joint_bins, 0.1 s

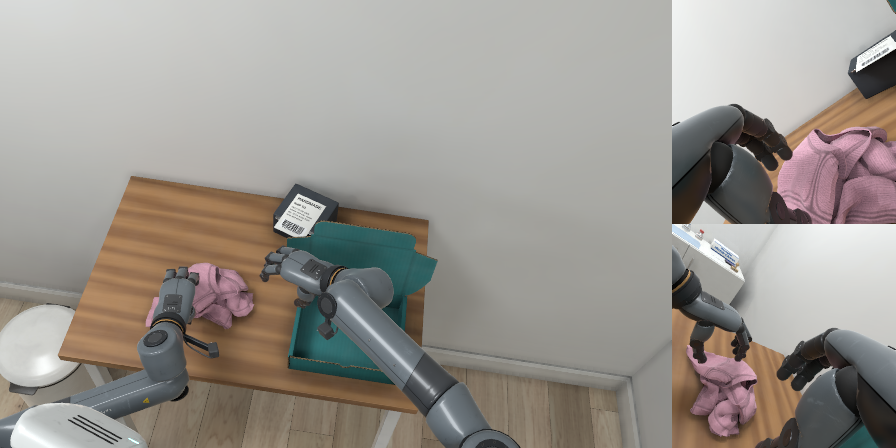R joints 67 72 -68 112 113 -29 -29, 582 -70 205, 14 32 -94, 36 87 35, 62, tips 17 7 123, 27 86 125, 6 87 125, -16 86 121. L joints 12 30 -47 111 -32 -74 76, 569 130 84, 45 12 -89, -85 -24 -46, 52, tips 17 -12 124, 27 -81 125, 6 -81 125, -16 -81 121. Torso joints 636. Base. Camera -51 -246 1323, 58 8 -81, 25 -97 8

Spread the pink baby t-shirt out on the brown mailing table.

128 128 128 128 128 128 128 166 128 128 128 128 128 128 128 128 128 128 128 128 127 128 127 125 127 130 130 139 128 128 128 128 128 128 128 128 128 128 128 128 128 128 128 128
